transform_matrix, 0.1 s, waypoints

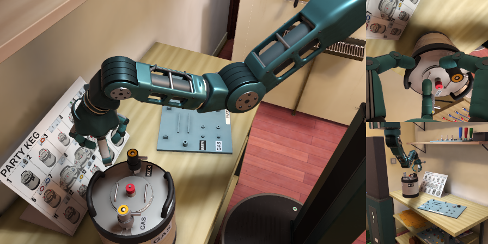R 597 244 1100, 0 0 -100, -100 -1 0, 45, tips 0 -31 136, 27 15 137, -27 15 137. Base. Camera 321 665 1705, 14 -67 -73, -98 -20 0
matrix: 0.012 -1.000 -0.002 0.597 -1.000 -0.012 0.005 0.244 -0.005 0.002 -1.000 1.100; gripper: 0.045; thumb: 0.000 -0.031 0.136; index: 0.027 0.015 0.137; middle: -0.027 0.015 0.137
base: 0.000 0.000 0.000

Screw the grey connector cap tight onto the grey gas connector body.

matrix: -0.196 -0.981 0.006 0.625 -0.981 0.196 0.003 0.163 -0.004 -0.005 -1.000 1.079; thumb: 0.000 -0.030 0.136
